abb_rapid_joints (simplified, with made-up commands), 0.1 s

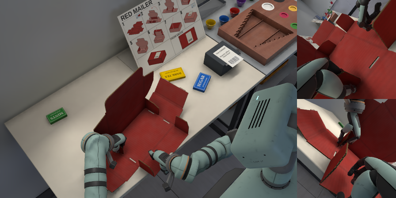R joints 43 3 -60 112 41 -145 127, 393 59 16, 17 -1 -99, 98 -9 17, 26, tips 13 13 91, 13 65 91, 5 37 63. L joints 51 38 -33 88 102 -86 -21, 542 118 17, 9 0 -100, -13 99 -1, 0, tips 15 -31 104, 18 -41 105, 2 -41 105. Torso joints 212. Base. Camera 34 432 1116, 44 -41 -80, -69 -72 -1
T_ROB_R: MoveAbsJ [42.7,3.2,-60.5,112.3,40.8,-144.7,127.2], v10, fine, tool0;
T_ROB_R: g_MoveTo 25.6;
T_ROB_R: Set_thumb [13.2,12.9,90.6];
T_ROB_R: Set_index [13.3,65.2,91.2];
T_ROB_R: Set_middle [5.3,36.8,62.7];
T_ROB_L: MoveAbsJ [51.4,38.5,-32.6,87.9,101.5,-86.0,-21.0], v10, fine, tool0;
T_ROB_L: g_MoveTo 0.0;
T_ROB_L: Set_thumb [14.6,-31.3,104.4];
T_ROB_L: Set_index [17.7,-40.8,105.0];
T_ROB_L: Set_middle [1.6,-41.2,104.6];
Set_torso [211.9];
Set_base [0.0,0.0,0.0];

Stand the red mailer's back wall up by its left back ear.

T_ROB_R: MoveAbsJ [42.9,3.2,-60.5,112.1,40.9,-144.4,127.2], v10, fine, tool0;
T_ROB_R: g_MoveTo 25.3;
T_ROB_R: Set_thumb [13.2,12.8,90.6];
T_ROB_R: Set_index [13.3,64.8,91.0];
T_ROB_R: Set_middle [5.4,36.9,62.9];
T_ROB_L: MoveAbsJ [50.6,37.9,-32.7,87.1,100.7,-85.2,-22.1], v40, fine, tool0;
T_ROB_L: Set_thumb [16.1,-55.4,93.4];
T_ROB_L: Set_index [16.0,-25.0,96.5];
T_ROB_L: Set_middle [3.7,-34.0,100.7];
Set_base [0.0,-0.1,0.0];
